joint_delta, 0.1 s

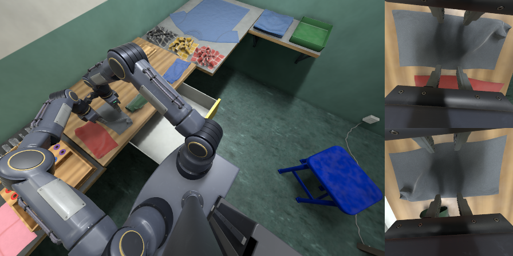R joints -7 63 -6 61 -12 57 -76, 624 -140 860, 1 9 -100, 100 -5 1, 35. L joints -10 81 30 41 -47 72 -57, 630 -37 862, 0 -9 -100, -100 6 0, 34. Torso joints 543. Base. Head -55 66. Camera 9 -49 1534, 23 -33 -91, -82 -57 0

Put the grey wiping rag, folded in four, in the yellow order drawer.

R506517502491498493494500 L501514496493498491497500 E501500
